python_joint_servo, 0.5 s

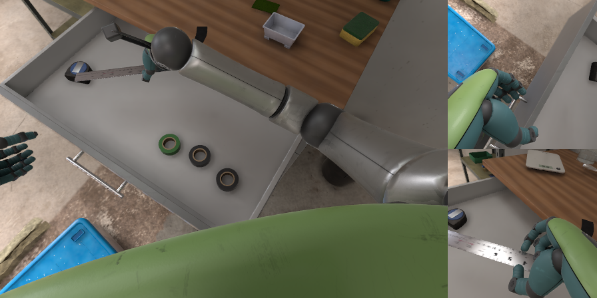R joints 42 9 -54 94 13 -74 79, 586 80 926, 9 46 -88, 98 -20 0, 14, tips 18 25 108, 19 63 109, 6 45 63, -10 43 56, -22 42 51. L joints -11 34 20 133 42 -96 123, 419 349 951, 57 -59 -57, -3 -71 71, 55, tips 15 -12 124, 21 -82 126, 4 -82 125, -12 -83 122, -27 -85 109. Camera 107 -13 1427, 39 -9 -92, -23 -97 0
right.servo_j([0.735, 0.165, -0.943, 1.644, 0.231, -1.297, 1.380])
right.gripper.move(0.014)
right.move_thumb(0.018, 0.025, 0.108)
right.move_index(0.019, 0.063, 0.109)
right.move_middle(0.006, 0.045, 0.063)
right.move_ring(-0.010, 0.043, 0.056)
right.move_little(-0.022, 0.042, 0.051)
left.servo_j([-0.187, 0.595, 0.355, 2.313, 0.730, -1.678, 2.141])
left.gripper.move(0.055)
left.move_thumb(0.015, -0.012, 0.124)
left.move_index(0.021, -0.082, 0.126)
left.move_middle(0.004, -0.082, 0.125)
left.move_ring(-0.012, -0.083, 0.122)
left.move_little(-0.027, -0.085, 0.109)

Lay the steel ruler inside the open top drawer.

right.servo_j([0.607, 0.152, -1.012, 1.445, 0.098, -1.028, 1.446])
right.gripper.move(0.000)
right.move_thumb(0.016, 0.028, 0.104)
right.move_index(0.020, 0.052, 0.103)
right.move_little(-0.021, 0.041, 0.051)
left.servo_j([-0.146, 0.694, 0.186, 2.198, 0.826, -1.815, 2.406])
left.gripper.move(0.056)
left.move_thumb(0.015, -0.011, 0.124)
left.move_ring(-0.012, -0.082, 0.122)
